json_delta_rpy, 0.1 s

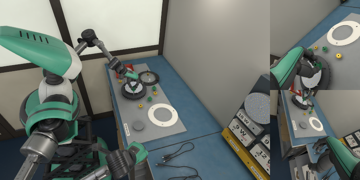R 360 -380 956, 1 0 -100, 72 70 1, 47, tips 15 16 125, 24 77 125, 6 78 125, -10 40 66, -21 39 59. L 489 101 924, 1 1 -100, -100 2 -1, 6, tips 15 -36 124, 24 -57 125, 6 -57 125, -10 -43 56, -22 -42 51. Base. Camera 296 -664 1605, 19 72 -67, 96 -27 -1

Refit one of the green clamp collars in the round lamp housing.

{"left": {"position": {"x": 0.1, "y": 0.3, "z": -2.7}, "grip": 0.00}}
